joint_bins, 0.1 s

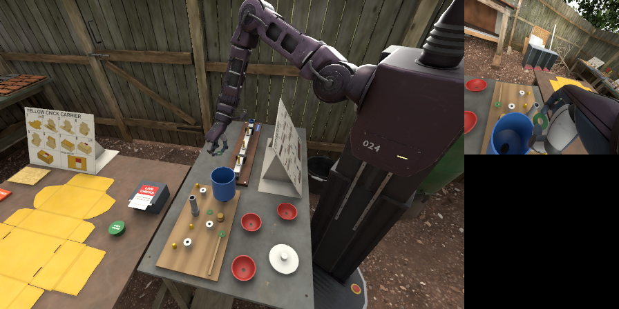R joints 16 118 -88 114 67 27 36, 231 -450 251, 9 24 -97, 99 -9 7, 11, tips 14 22 91, 15 54 92, 5 38 53, -8 36 47, -18 35 43. Torso joints 796. Base. Camera 622 4 758, -54 -54 -65, -69 73 -3

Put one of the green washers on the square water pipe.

126 129 115 123 123 143 127 0 128 128 128 128 128 128 128 128 128 128 128 128 128 128 128 128 128 128 128
